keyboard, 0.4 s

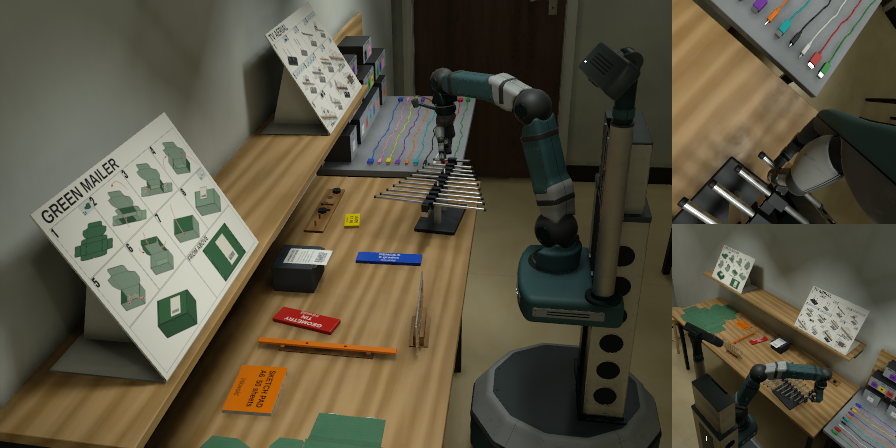R 274 889 2161, -14 74 -66, 32 66 68, 0, tips 16 38 124, 16 56 125, 7 45 62. Base. Camera 1025, -3 45 89, 100 7 0

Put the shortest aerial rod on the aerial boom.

> f3 s1
